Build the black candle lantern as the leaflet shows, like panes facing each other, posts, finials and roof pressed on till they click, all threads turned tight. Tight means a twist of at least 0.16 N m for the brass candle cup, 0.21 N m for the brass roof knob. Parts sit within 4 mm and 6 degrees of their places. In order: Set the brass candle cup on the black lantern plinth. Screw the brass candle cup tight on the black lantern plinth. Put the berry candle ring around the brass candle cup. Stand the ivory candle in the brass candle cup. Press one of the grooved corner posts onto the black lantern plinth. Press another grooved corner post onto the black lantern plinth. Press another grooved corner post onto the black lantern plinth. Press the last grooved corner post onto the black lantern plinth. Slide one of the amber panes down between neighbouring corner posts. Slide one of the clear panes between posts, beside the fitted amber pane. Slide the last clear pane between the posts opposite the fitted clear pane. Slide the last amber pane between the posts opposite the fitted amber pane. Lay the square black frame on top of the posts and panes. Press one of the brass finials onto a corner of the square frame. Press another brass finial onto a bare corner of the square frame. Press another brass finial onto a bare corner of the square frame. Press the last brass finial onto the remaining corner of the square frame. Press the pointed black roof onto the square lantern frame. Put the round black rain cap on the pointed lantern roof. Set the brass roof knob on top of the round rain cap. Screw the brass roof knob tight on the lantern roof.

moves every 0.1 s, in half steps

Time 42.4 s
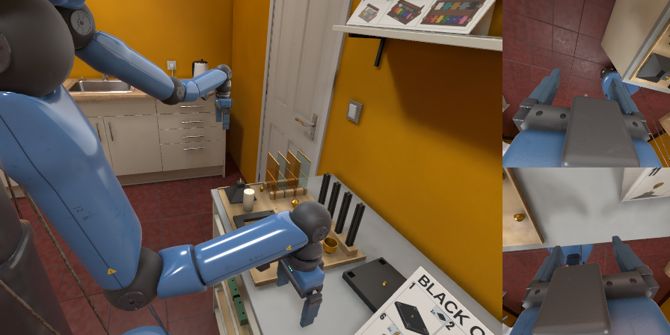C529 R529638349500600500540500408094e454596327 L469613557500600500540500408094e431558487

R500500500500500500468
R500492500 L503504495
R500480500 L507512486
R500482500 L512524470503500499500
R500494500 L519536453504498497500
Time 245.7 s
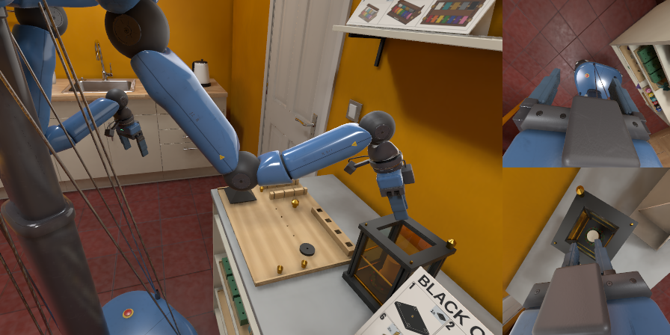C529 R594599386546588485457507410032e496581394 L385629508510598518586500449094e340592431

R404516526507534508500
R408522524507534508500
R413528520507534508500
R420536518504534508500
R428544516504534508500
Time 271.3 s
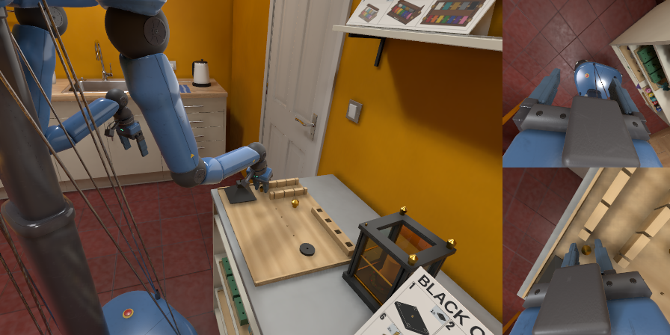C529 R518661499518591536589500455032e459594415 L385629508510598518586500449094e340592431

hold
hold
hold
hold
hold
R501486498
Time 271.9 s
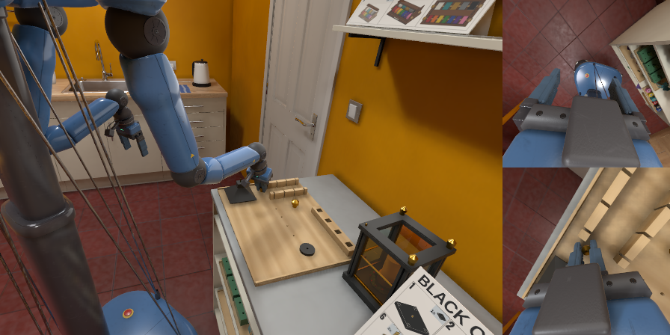C529 R518661499518591536589500455017e459594416 L385629508510598518586500449094e340592431

R508472496
R528462486500506500500
R550456473500512500500
R569454457500518500500
R581458448500520500500
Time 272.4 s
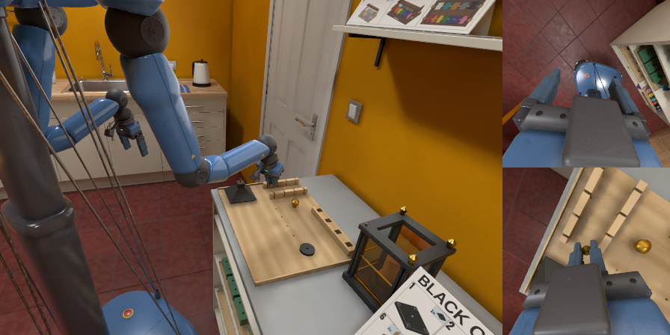C529 R531650491522591535584500446017e461594414 L385629508510598518586500449094e340592431

R583460442500522500500
R579460437500522500500
R576458432500522500500
R571460428500520500500
R568460426498520499500
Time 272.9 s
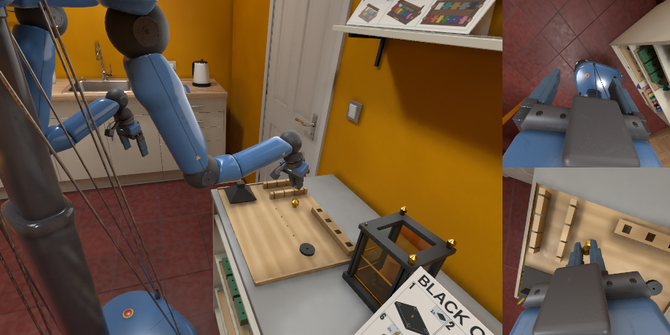C529 R552639473528591530572501431017e468593412 L385629508510598518586500449094e340592431

R566460422498522499500
R561460418500522500500
R556462415500520500500
R553460412498520499500
R548460411498522499500
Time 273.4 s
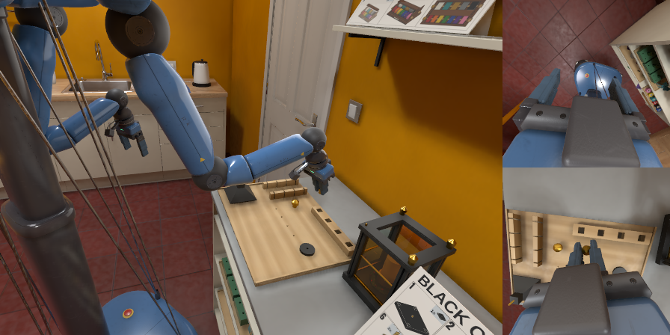C529 R567629452533591524558500419017e475591408 L385629508510598518586500449094e340592431

R542460409500522500500
R538462406499520502500
R534460403498520499500
R530460403498520499500
R524462401500522500500
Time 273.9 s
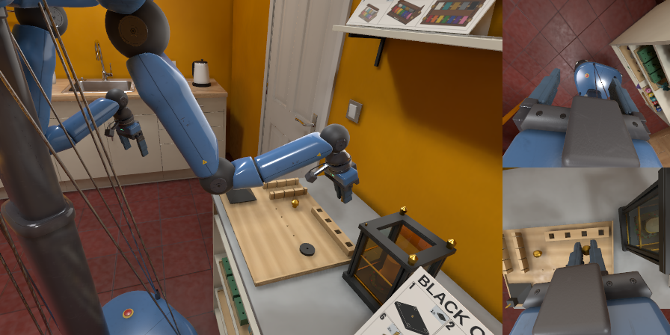C529 R578617423538591516539500408017e480590402 L385629508510598518586500449094e340592431

R518462399499522502500
R514462398497520500500
R510464400498520499500
R505470409500518500500
R501476421500516500500
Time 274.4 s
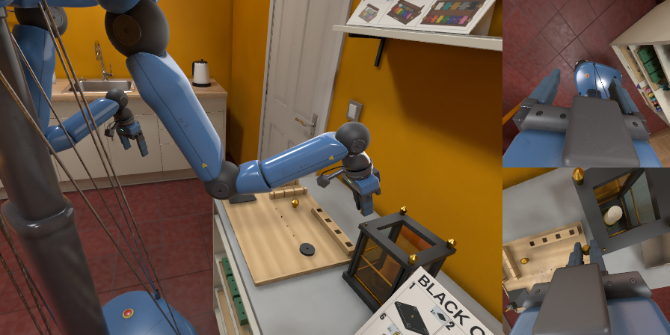C529 R581608396540591509522500402017e485588395 L385629508510598518586500449094e340592431

R499488444498512499500
R498500466497508500500
R498502486
R498500496
hold
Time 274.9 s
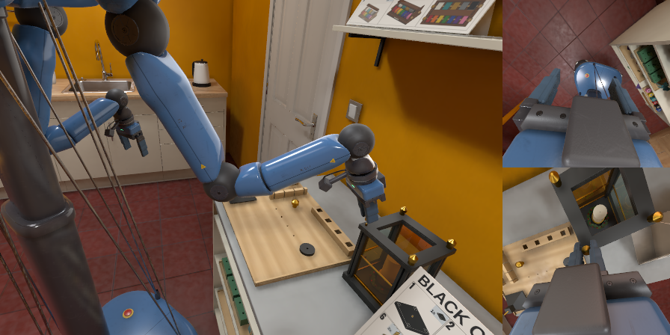C529 R580607389540591506517499401017e485588392 L385629508510598518586500449094e340592431

R500500500
hold
R500508500
R501518498
R501522498
R500518500
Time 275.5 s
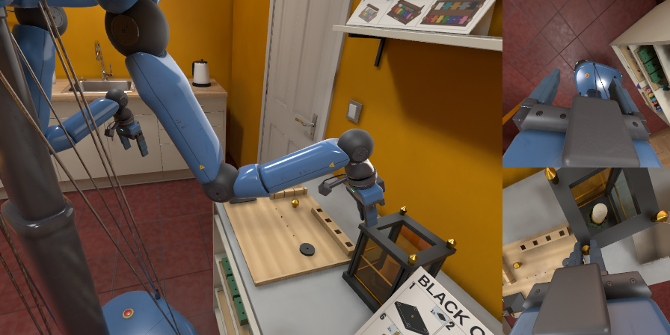C529 R580610389540591506517499401017e484588392 L385629508510598518586500449094e340592431

R500510500
hold
R500506500502500501500
hold
hold
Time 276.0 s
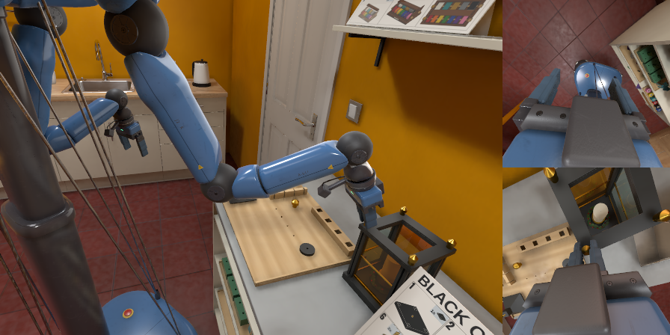C529 R580611389541591507517500401017e483588392 L385629508510598518586500449094e340592431

R500510500
R500514500
R500518500
R500522500
R500524500
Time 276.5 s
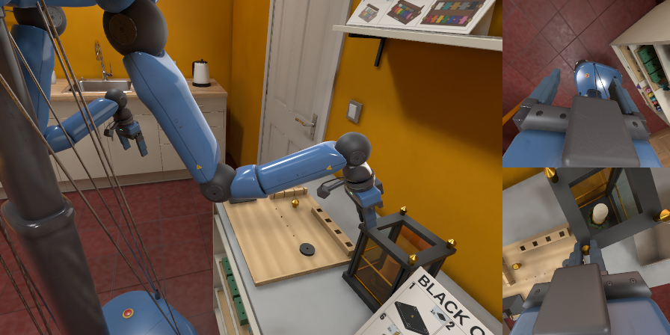C529 R580611389542591507517500401017e483589392 L384629508510598518586500449094e340592431

R500524500
hold
R500524500
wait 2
R500512500
R500504500499500504511
R500502500
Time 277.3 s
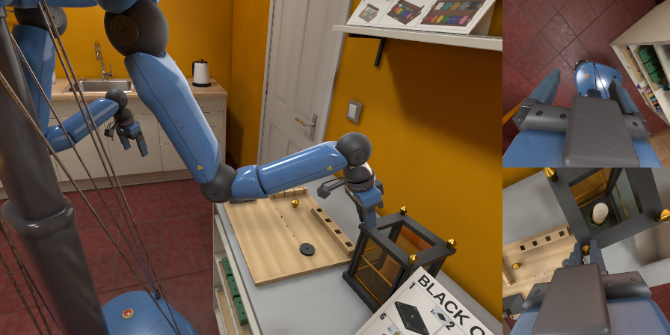C529 R580612389541591507517500401017e483589392 L385629508510598518586500449094e340592431

hold
hold
hold
hold
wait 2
R500486500
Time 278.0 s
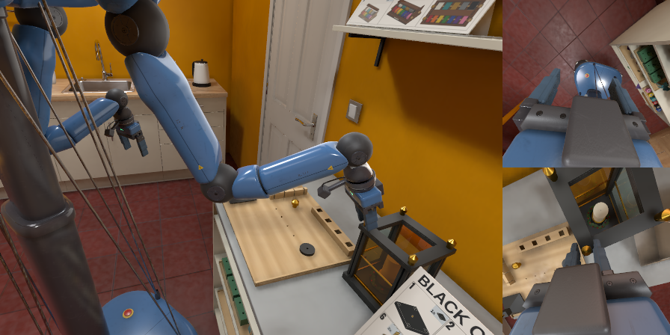C529 R580612389540591506517500401028e483589392 L385629508510598518586500449094e340592431

R499472502
R499462512
R495460526502500501500
R490480557502498504500
R484504585502496507516
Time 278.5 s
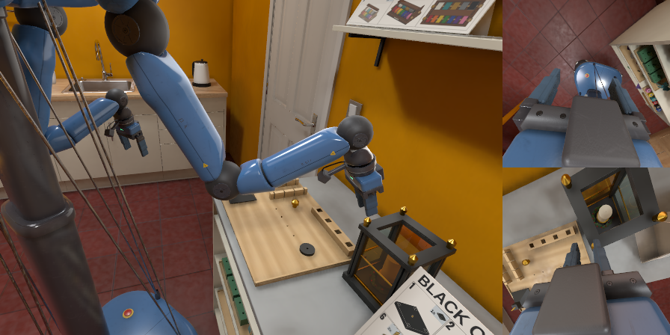C529 R579604396539592507517501401028e486587394 L385629508510598518586500449094e340592431

R477518598502496507500
R470524600502498507500
R467526598502498507500
R464524595502496507500
R458526593502496507500
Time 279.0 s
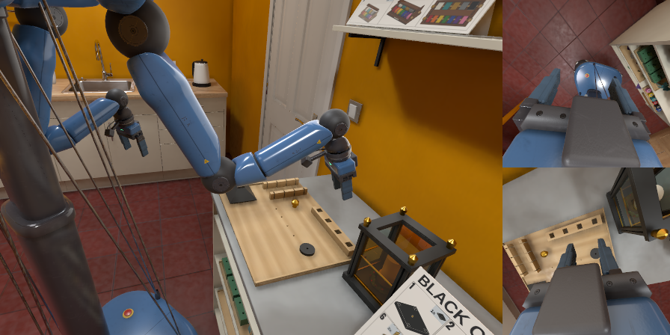C529 R571610423533594510520503402044e481589403 L385629508510598518586500449094e340592431

R453526590502496507500
R449526589501496506500
R446526587501496506500
R442526584501498506500
R436526582501498506500
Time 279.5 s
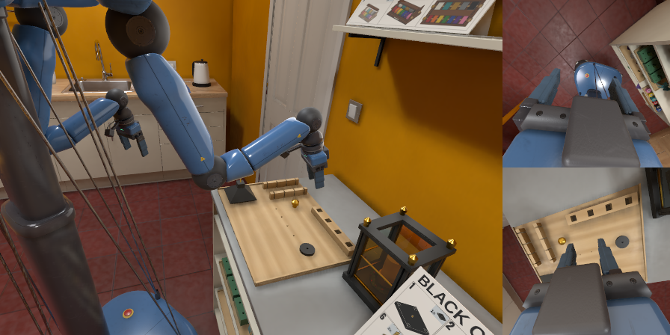C529 R557617448527596511522505403044e474591410 L385629508510598518586500449094e340592431

R431526576498496506500
R429524572498496506500
R426524569499496504500
R423524567499496504500
R419524562499496504500
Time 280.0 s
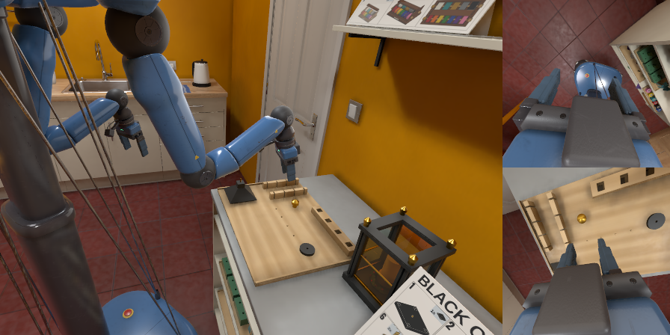C529 R537624468523597510525504403044e465593414 L385629508510598518586500449094e340592431

R415526557498496503500
R413524553498496503500
R410524548498496503500
R407526541496496502500
R408526536497496500500
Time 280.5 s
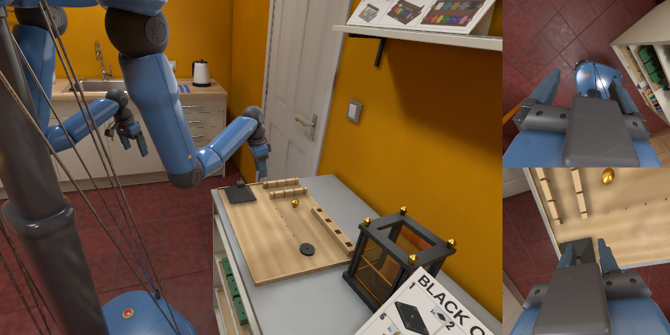C529 R515631481520598508528502404044e456595414 L385629508510598518586500449094e340592431

R417524528499496502500
R430522520499496502500
R452522511
R472520507
R488512503
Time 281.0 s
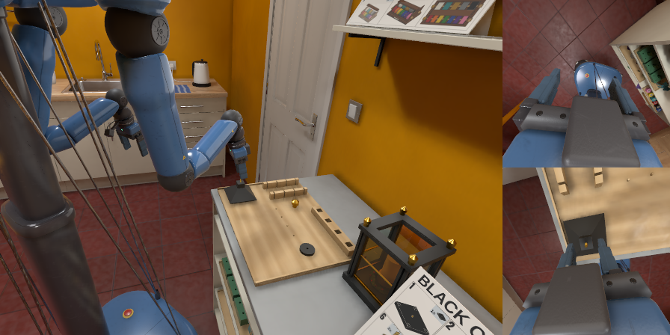C529 R496638487520598507531500405044e451596412 L385629508510598518586500449094e340592431

hold
hold
hold
R500510500
R500524500
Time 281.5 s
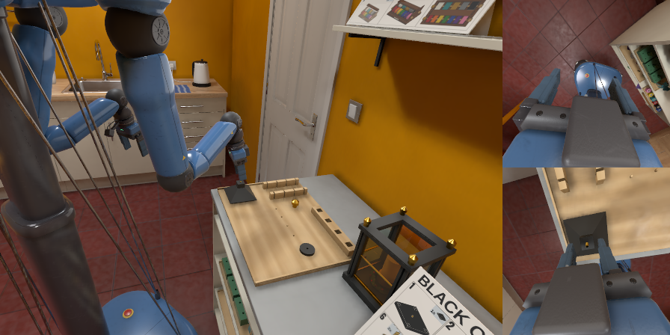C529 R495640487520598507531501405044e451596412 L385629508510598518586500449094e340592431

R500538500
R502544501
R500540500
R500528500
R500514500
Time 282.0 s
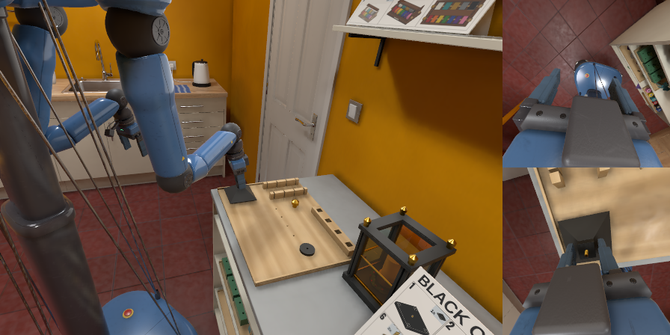C529 R495650487520598507531500405044e450596411 L385629508510598518586500449094e340592431

hold
hold
R500500500498500499460
R500500500498500499460
R500498500500500500460
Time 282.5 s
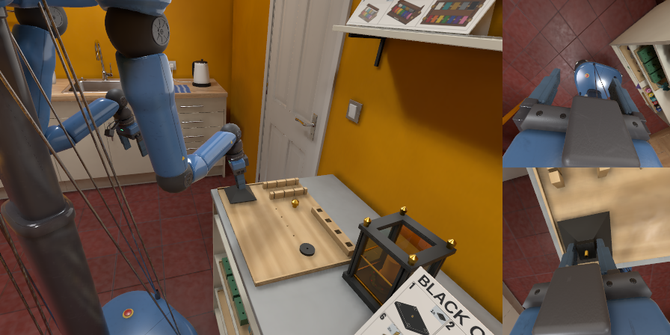C529 R495650487520598506531500405039e450596411 L385629508510598518586500449094e340592431

R500498500502500501461
hold
hold
hold
R500500500
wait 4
R500486500
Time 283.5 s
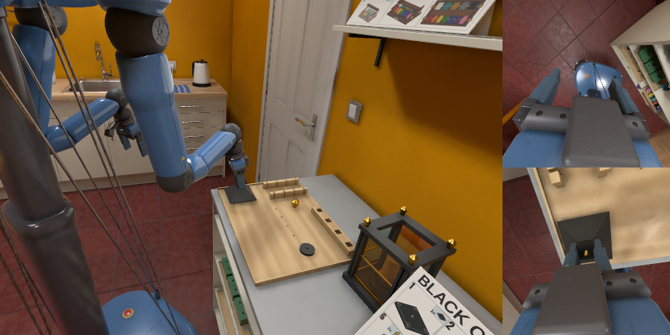C529 R495650487520598507531500405029e450596411 L385629508510598518586500449094e340592431

R504470501
R520450500500498500500
R537434497501496498500
R556430495504496498500
R577434490504496498500
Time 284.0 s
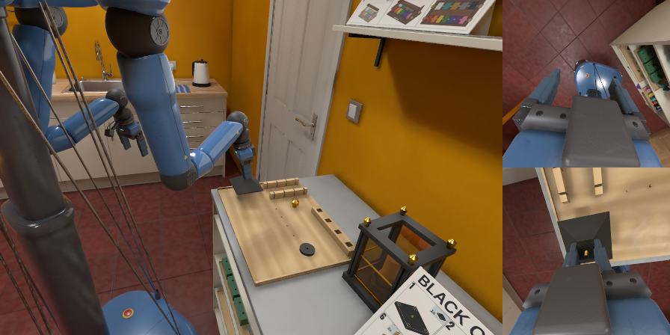C529 R501638487520598508533501406029e453596413 L385629508510598518586500449094e340592431

R588438483505494496500
R588440478506494495500
R586440472505494494500
R585440466505494494500
R583442459503494492500
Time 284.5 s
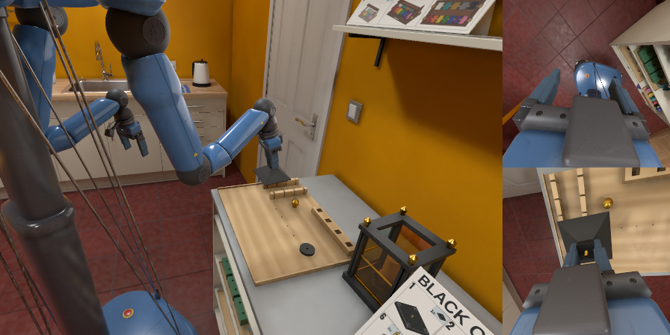C529 R525622481523596514538505408029e463593417 L385629508510598518586500449094e340592431

R579442457503492492500
R577440450502492491500
R575442446503494490500
R574444441502494491500
R572448437499494492500
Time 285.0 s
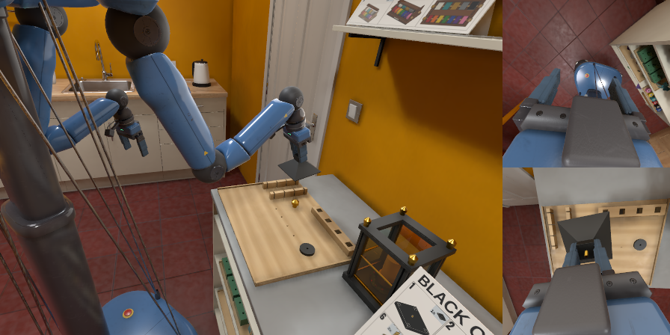C529 R547606468529594519545504411029e474590416 L385629508510598518586500449094e340592431

R572452434497496490500
R570456430496498492500
R571462425496498495500
R569466424496498495500
R568470421497500498500
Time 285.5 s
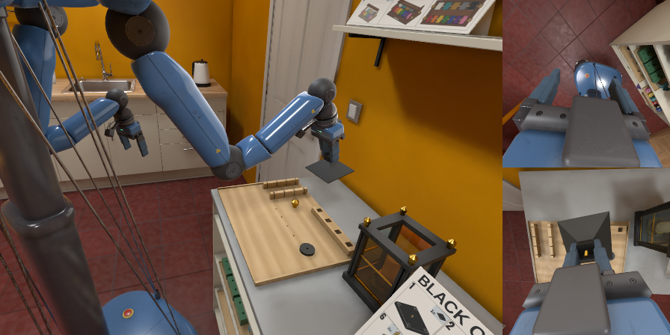C529 R569594446534592518549499413029e487585412 L385629508510598518586500449094e340592431

R565474419494500501500
R565480416494502501500
R563484412495502504500
R558486411495504506500
R555488409495506506500
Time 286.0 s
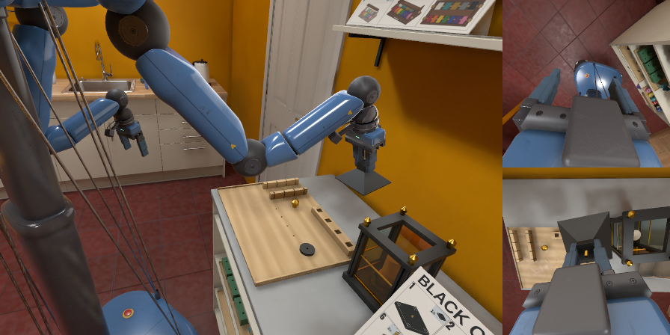C529 R585589425531594513548496412029e502576405 L385629508510598518586500449094e340592431

R550490405497504508500
R546490405497504508500
R540490403497506508500
R531492401498506509500
R525502406500504507500
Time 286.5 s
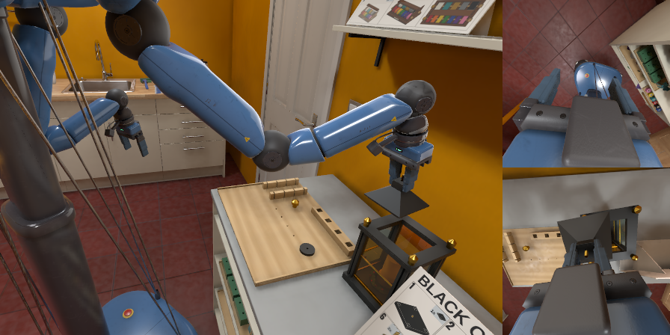C529 R599587396523597509544498410029e513565393 L385629508510598518586500449094e340592431

R519514417499504504500
R511526441499504504500
R505536464
R502536484
R498528496
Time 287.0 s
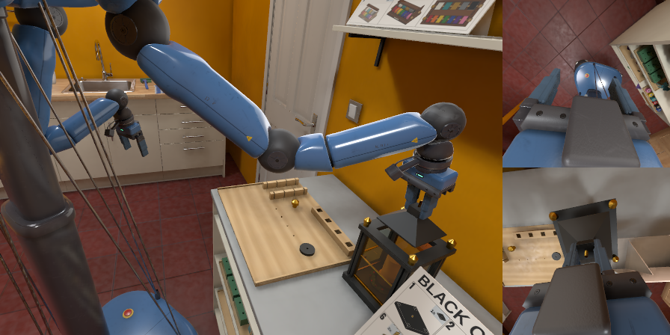C529 R602595381520598509542500409029e515562386 L385629508510598518586500449094e340592431

R496514502
hold
hold
R498498499
hold
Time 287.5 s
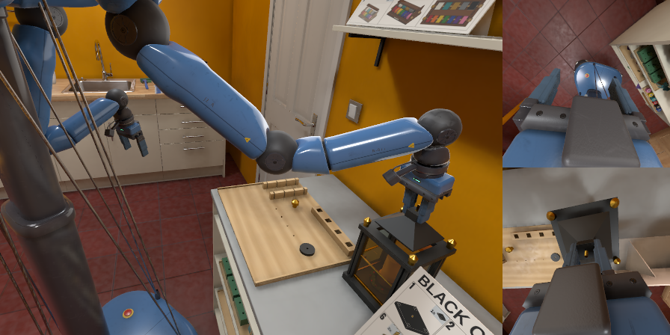C529 R602598381520598509542500409029e514563386 L385629508510598518586500449094e340592431

R500498500
R500502500499500502500
R500512500499500504500
R500520500
R500522500
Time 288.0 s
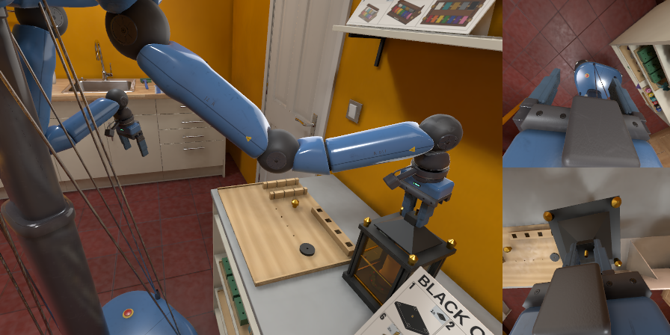C529 R602601381518598508542500409029e515562386 L385629508510598518586500449094e340592431

R498516499
hold
hold
hold
hold
R500512500
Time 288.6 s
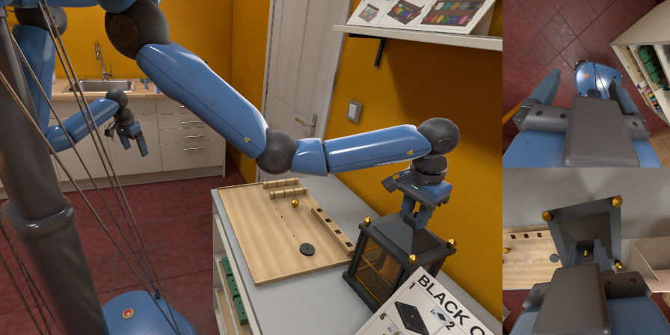C529 R602602381519598509542500409029e514563386 L385629508510598518586500449094e340592431

R500522500
R500530500
R500536500
R500540500
R500544500
